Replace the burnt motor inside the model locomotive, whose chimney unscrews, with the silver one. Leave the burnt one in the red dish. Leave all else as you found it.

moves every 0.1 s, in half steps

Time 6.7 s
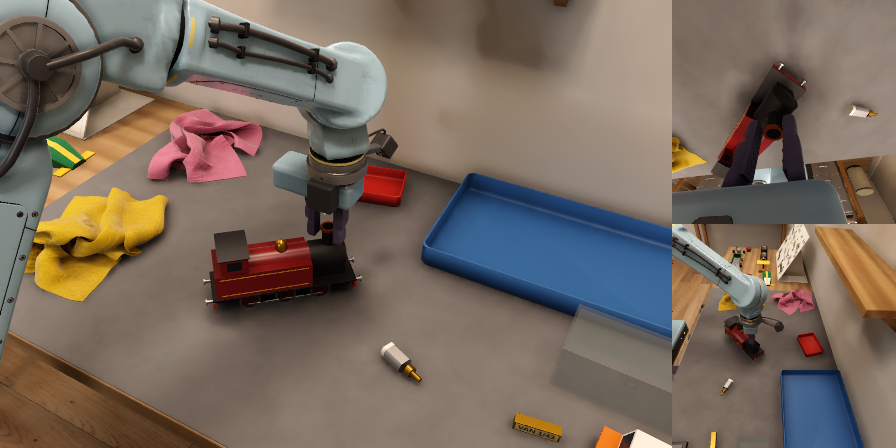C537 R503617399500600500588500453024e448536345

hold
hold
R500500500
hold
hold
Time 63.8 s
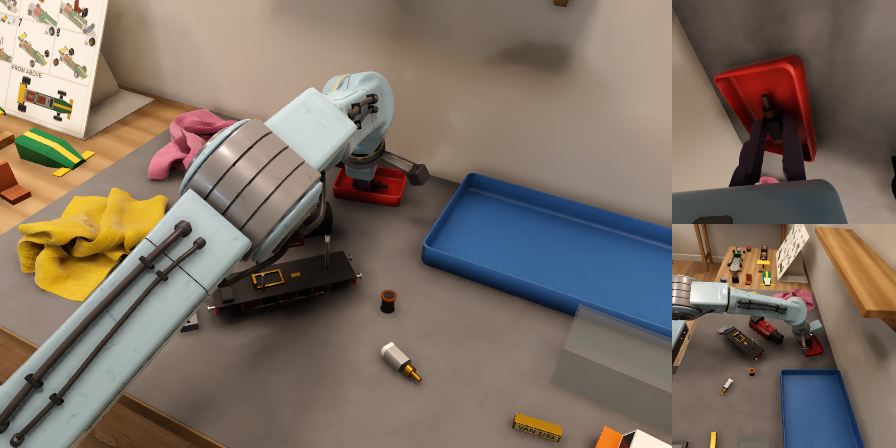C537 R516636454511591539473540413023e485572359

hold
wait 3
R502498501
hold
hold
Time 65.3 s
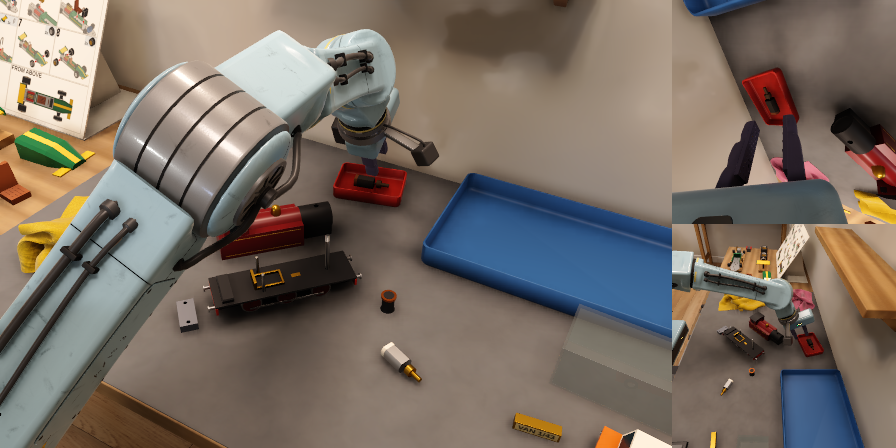C537 R518616435520590538462543418029e479553344

R504488386500524496500
R504494386498524499500
R504496386496524505500
R503498383491524512500
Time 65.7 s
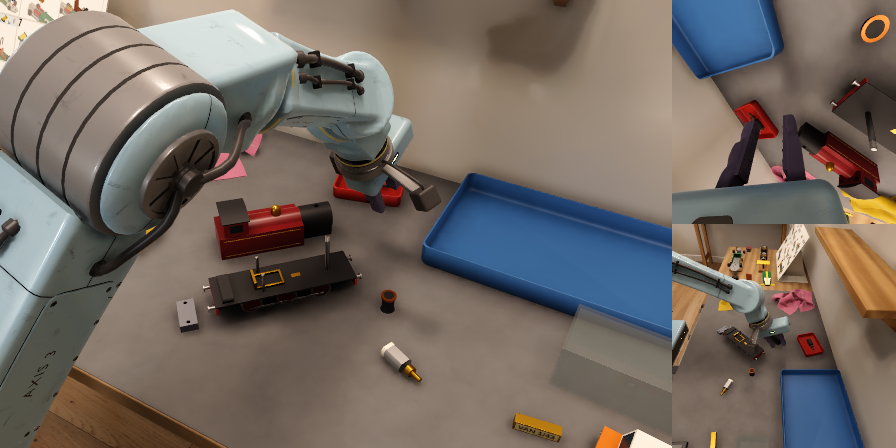C537 R519614410526591532448541425029e471539327

R503502383489522517500
R501504382483522521500e490480444
R499504383480522524500e495486453
R498506385476524527500
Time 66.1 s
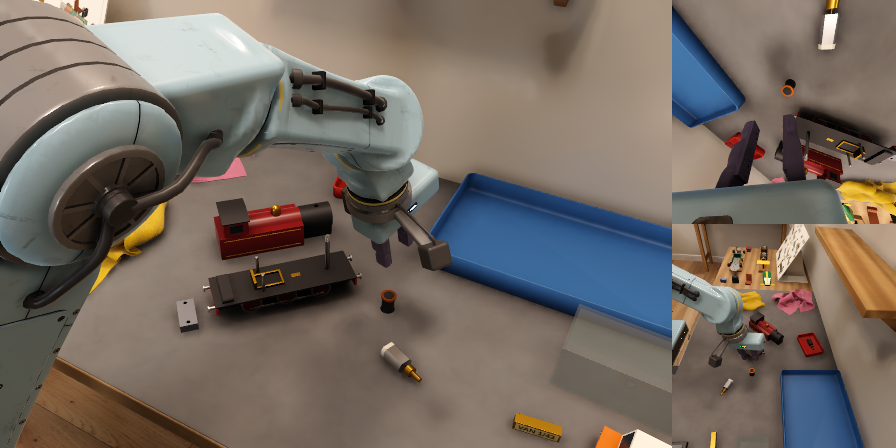C537 R519615384515598516430522432029e468534315

R499512388476522527500
R500536403480518524500
R499556426484514518500
R500558461489508511500
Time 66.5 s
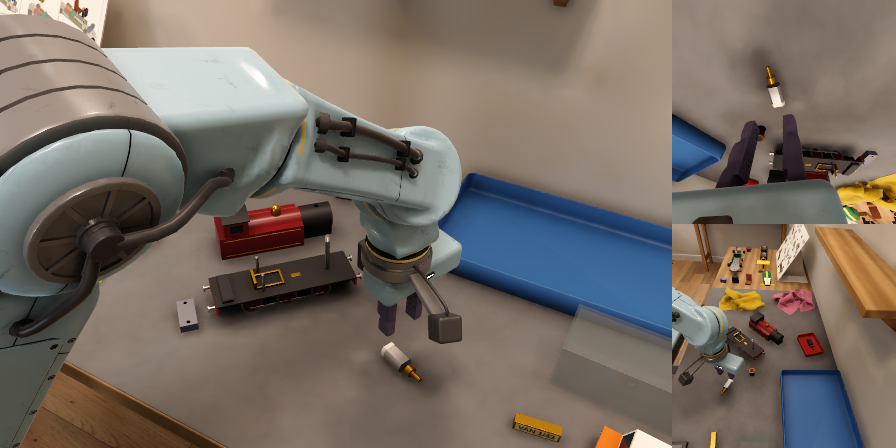C537 R519624365501600502420502440029e469534310

R500546485
R499524497497500501500
hold
hold
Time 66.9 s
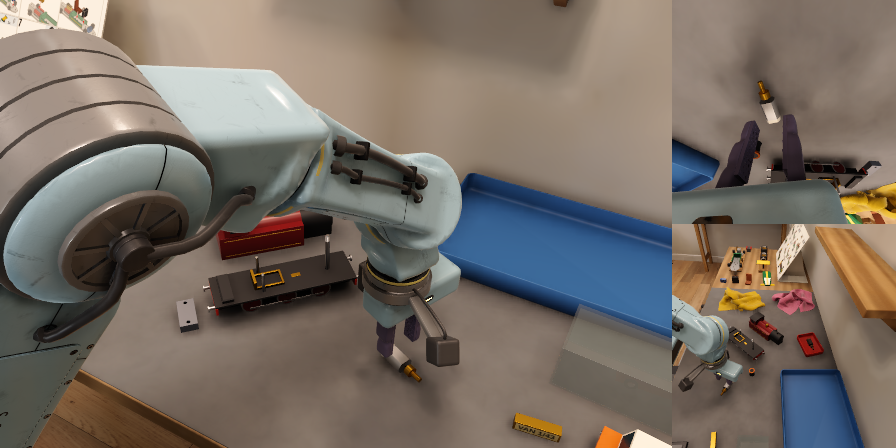C537 R519628364500600500419500441029e472536311

R501500503
hold
hold
hold
R504524501
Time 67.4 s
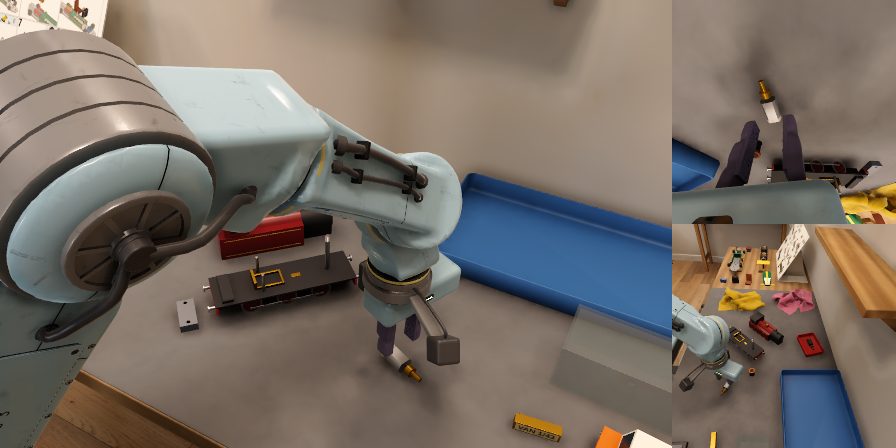C537 R519628364500600500419500441029e472536311

R507546505500498500497
R509546506
R507528505
R503512503
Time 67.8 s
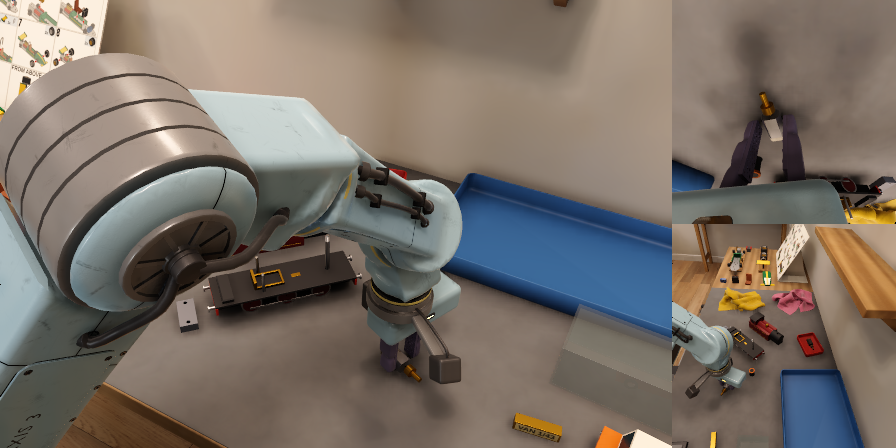C537 R520637365500600500420500440026e477539313

R501504503
hold
R500500500500500500474
hold
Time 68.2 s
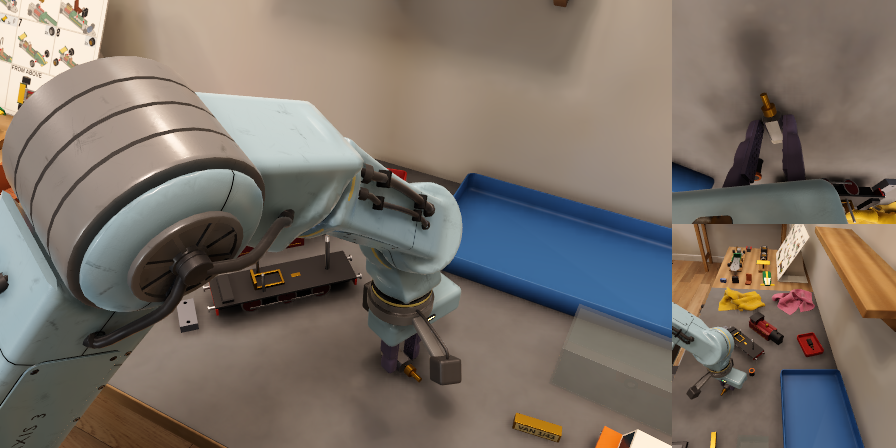C537 R520637366500600500420500440019e478540313

hold
hold
hold
hold
R497472501501498498500
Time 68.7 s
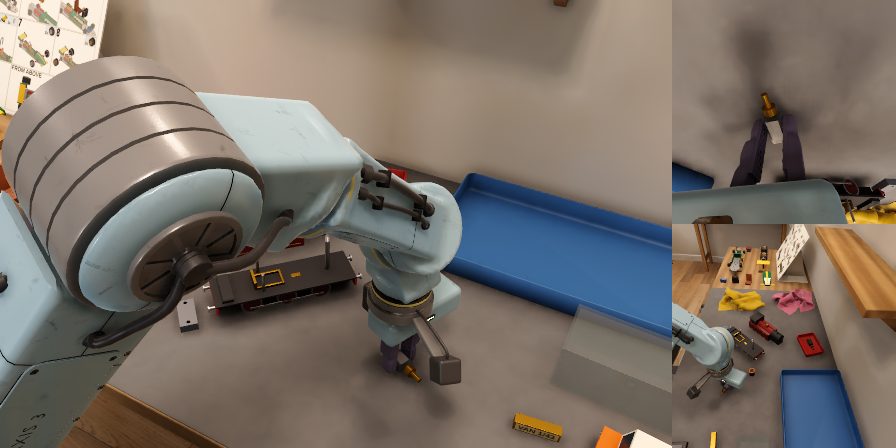C537 R520637366500600500420500440019e478540313

R491442507503492497500
R471428523507472492500
R451432541510450487500
R434446551507434483500
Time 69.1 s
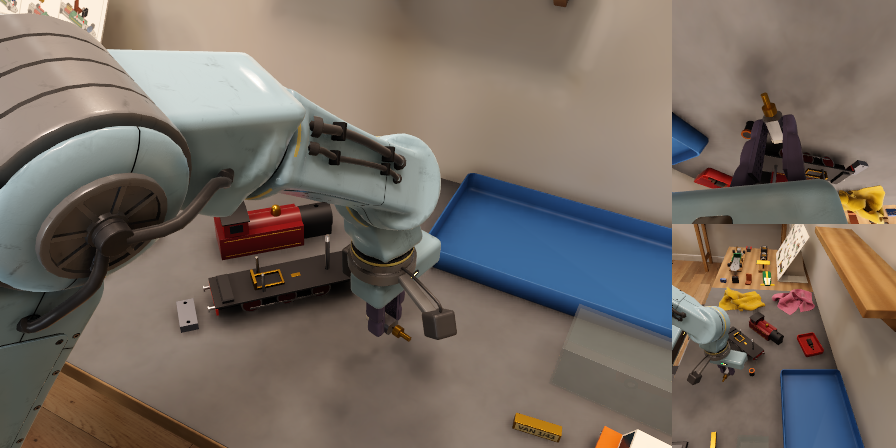C537 R516625369504600504430506429019e468533311

R424464560504424484500
R419486563497420490500e483492506
R416498561491420496500
R420508554485426505500
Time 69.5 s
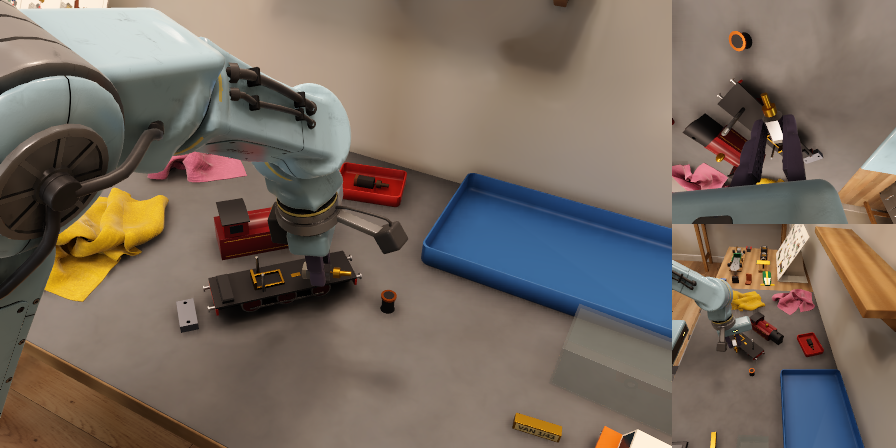C537 R496619384509599509490510401019e462530313

R432512546483436510500
R450512534487452512500
R465508523493468508500
R482504512496484505500
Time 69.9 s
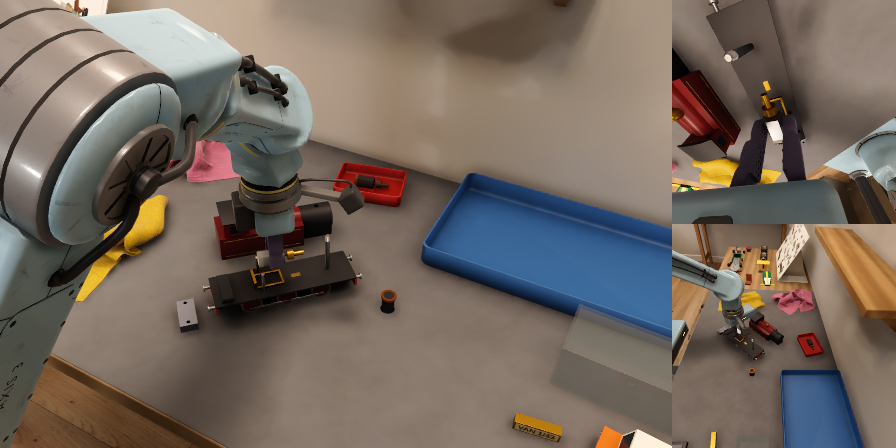C537 R484621392501600501528501404019e467534319

R494502504
hold
hold
hold
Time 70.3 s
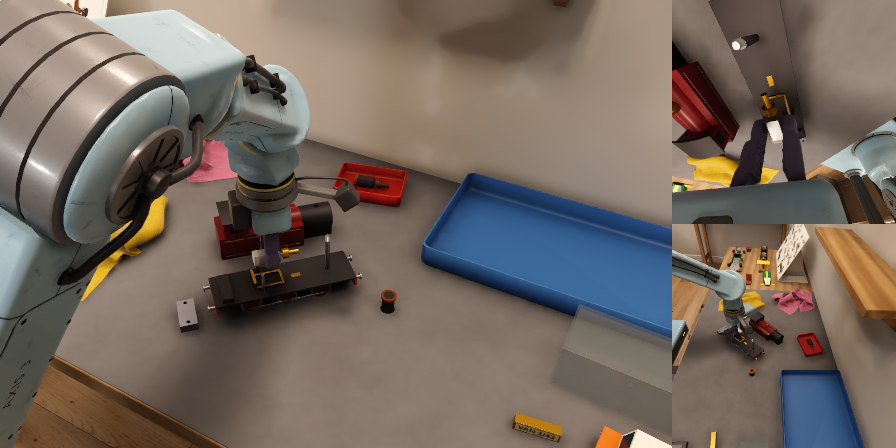C537 R484622392500600500530500404019e468535320

R502512501500498500500
R502524501500494500500
R503528499
R501524498
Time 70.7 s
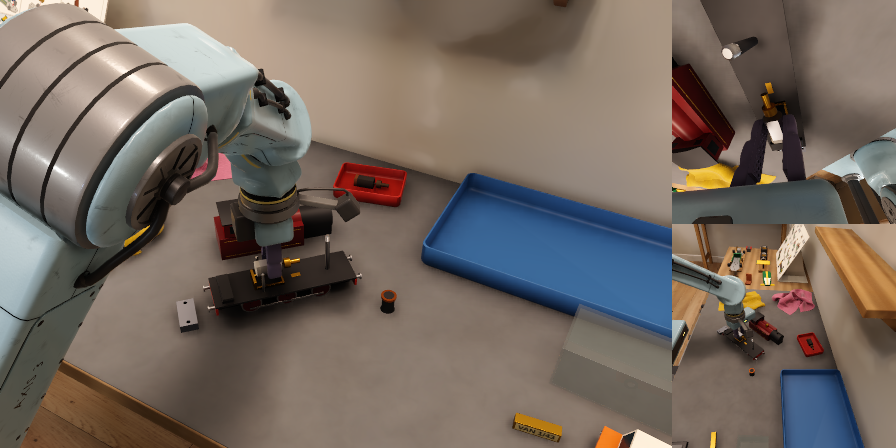C537 R484626392500600500532500405019e470536321

R498518499
R496510500
hold
R498500499
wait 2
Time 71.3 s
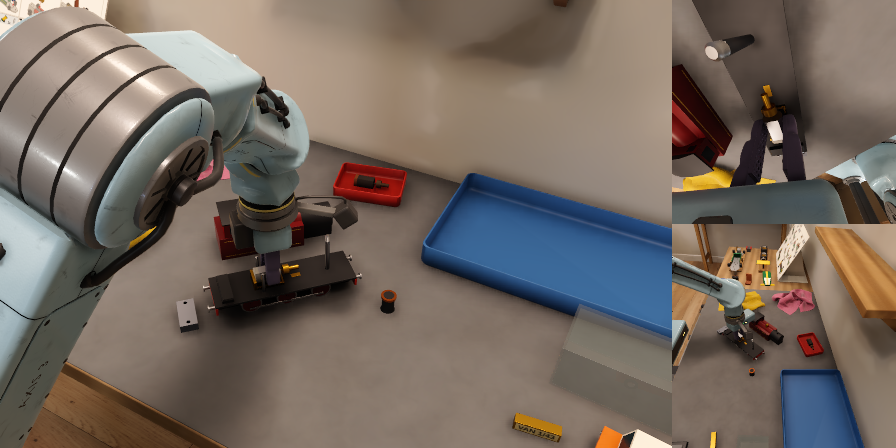C537 R484628392500600500532500405019e471537322

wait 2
R501500498
R501502498
R500504500
R500506500
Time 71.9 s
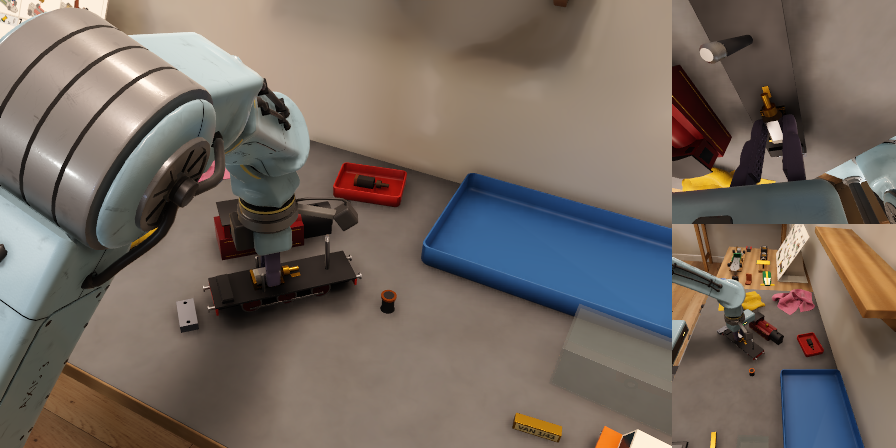C537 R484629392500600500532500405019e471537322

R500506500
R500504500
R500502500
hold
hold
R500502500500500500510
R500502500500500500509
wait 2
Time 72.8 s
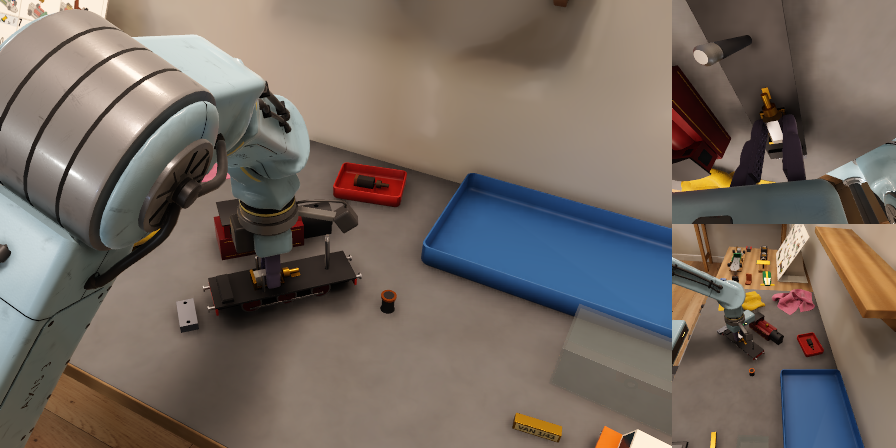C537 R484630392500600500532500405019e471537322

hold
hold
hold
hold
R501502498
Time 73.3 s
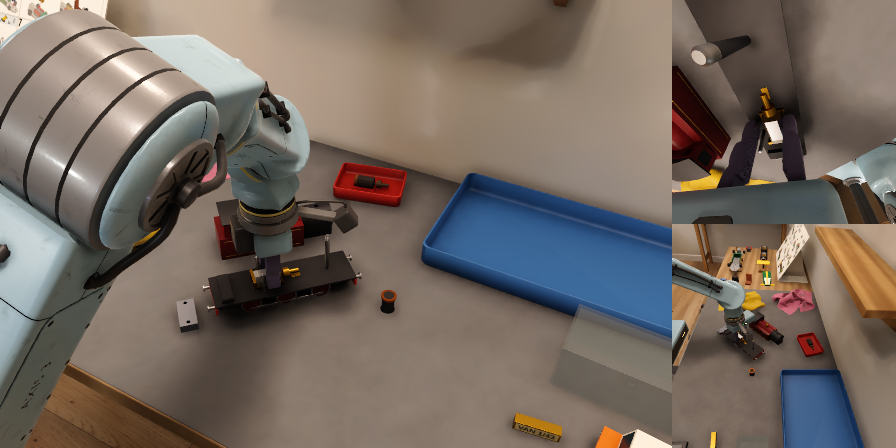C537 R484630392500600500532500405028e471537322

R502500494
hold
hold
R500500500
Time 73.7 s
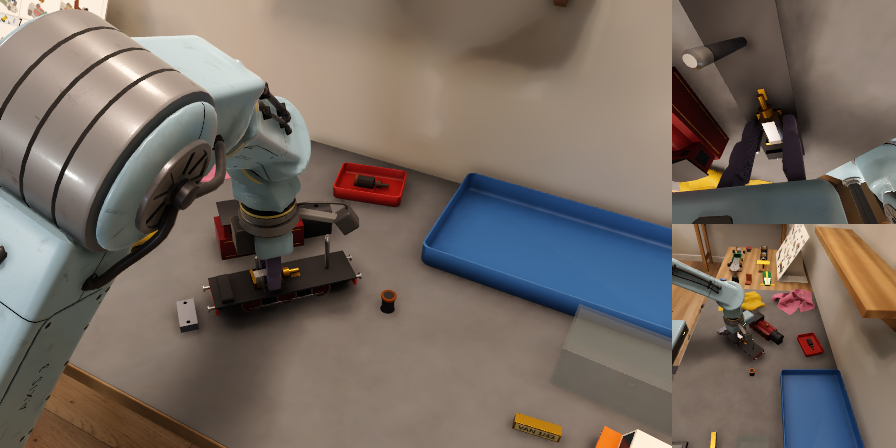C537 R484630391500600500532500405028e471537321

hold
hold
R496470499501500498500
R490444494502500494510
R464444482505502483500
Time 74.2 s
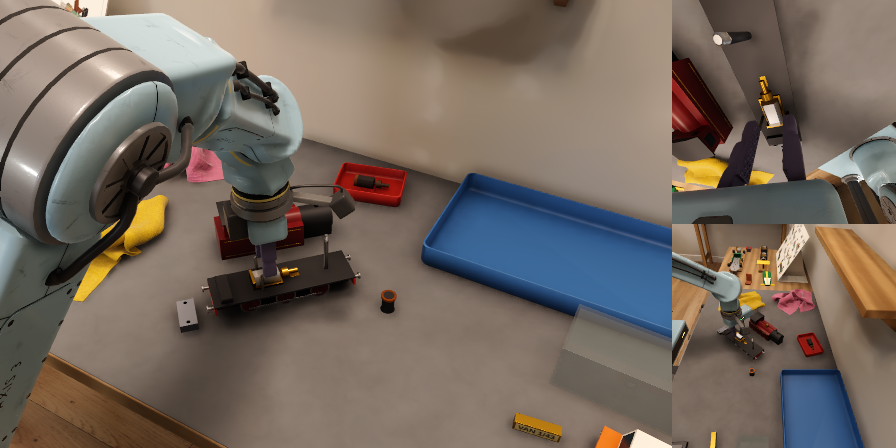C537 R482622390504600501532500405030e467534319

R440462468509502471520
R425482462512500464500
R427504460510502463508
R432522465511502468500
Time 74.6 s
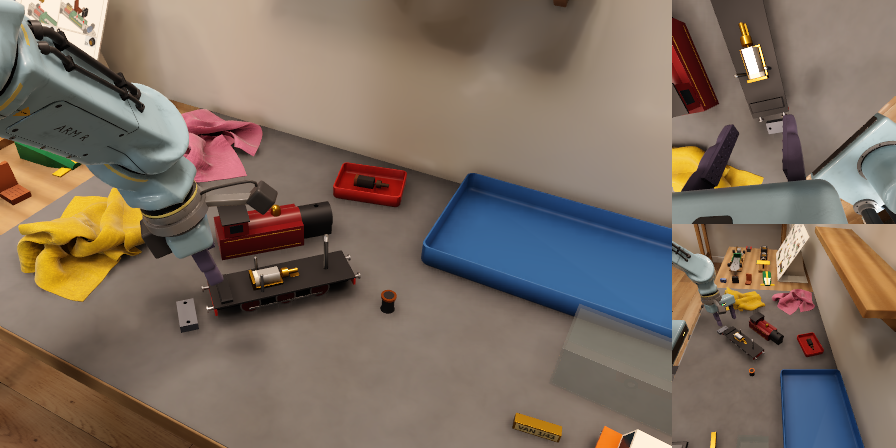C537 R466620382530595509530500405055e440523313

R442534468509502471500
R461542478506500481500
R481544493504500491500
R494534498
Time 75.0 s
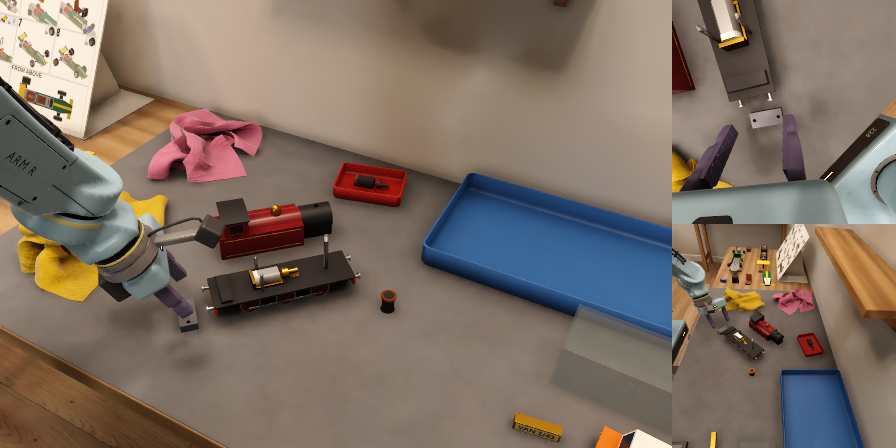C537 R459629378541590513530500405055e434522315

hold
hold
hold
hold
R500522500
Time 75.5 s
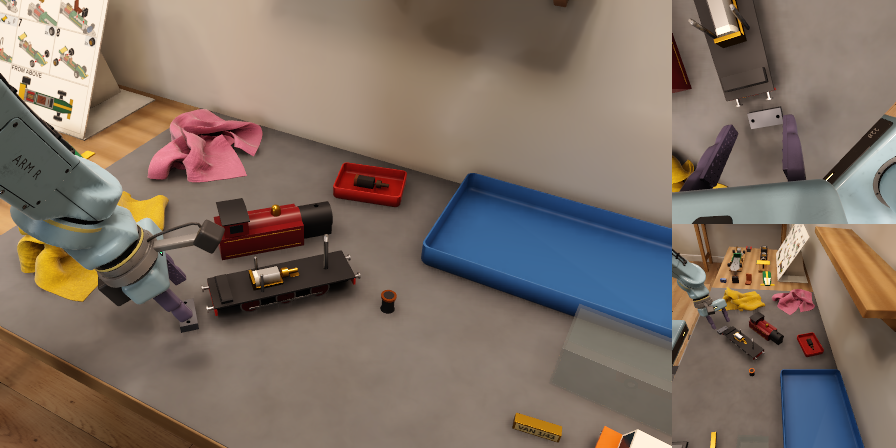C537 R459629378541590513530500405055e436523316

R499542502500500500496
R499540508500500500500
R497524507
R498512506
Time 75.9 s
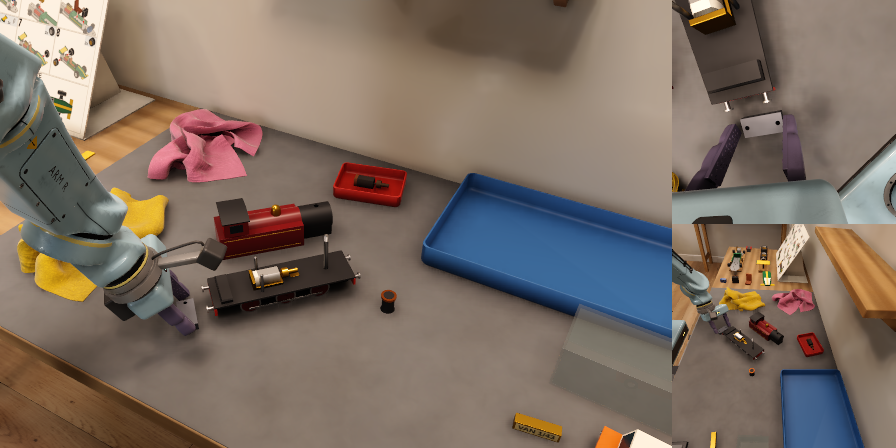C537 R459637379541590513530500405051e443526323

hold
hold
R500500500500500500460
R500500500500500500460
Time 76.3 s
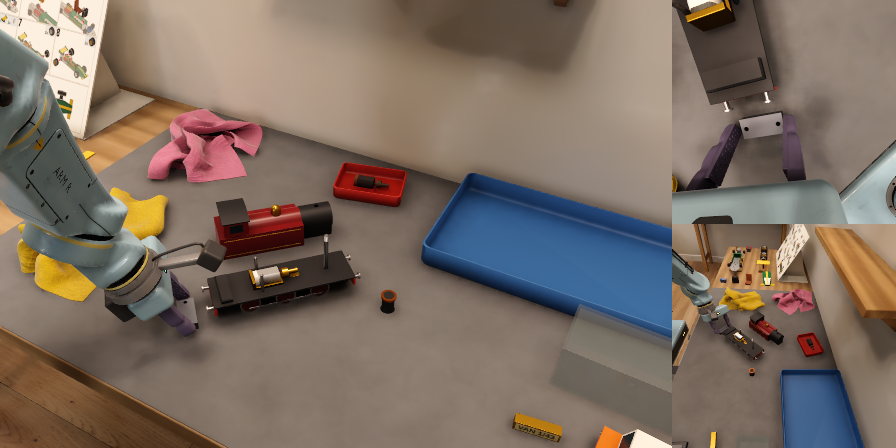C537 R459637379541590513530500404050e444526323

R500500500500500500460
R500498500500500500490
R500498500500500500490
R500500500500500500490
